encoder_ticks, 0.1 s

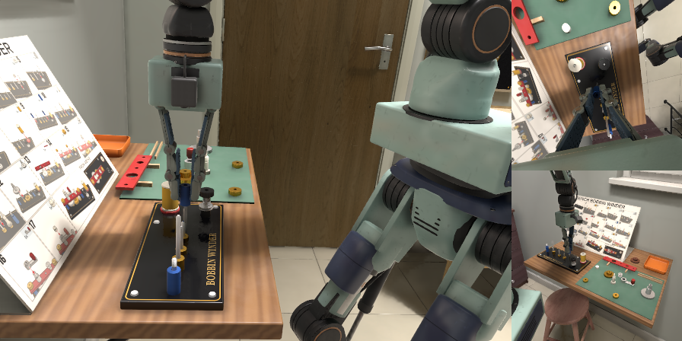R joints 10 32 3 109 -3 38 -71, 491 -64 887, 0 0 -100, -91 41 0, 15. Torso joints 360. Base. Camera 689 492 1137, -46 -81 -35, -88 47 7
2166,2417,2084,3291,2016,2485,1235,15,360,0,0,2048

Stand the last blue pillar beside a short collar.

2165,2424,2083,3292,2015,2476,1236,10,360,0,0,2048
